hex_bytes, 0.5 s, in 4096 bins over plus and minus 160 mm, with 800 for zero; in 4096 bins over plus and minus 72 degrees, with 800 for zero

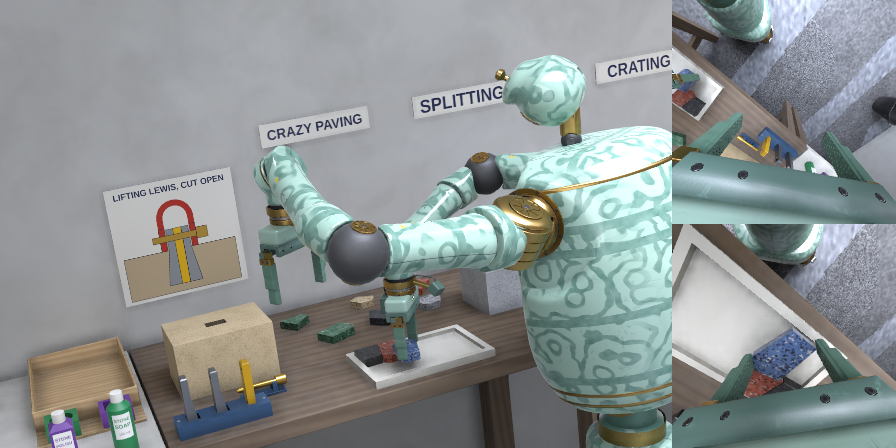R 52 750 1828, 0 100 0, -31 0 -95, 85. L -136 501 1555, 0 100 0, -64 0 -77, 110. Base. Camera 1608, -3 25 97, 99 14 0

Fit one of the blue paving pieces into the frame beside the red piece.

7EC7EC89B80080080052A800800800800800800000800800800
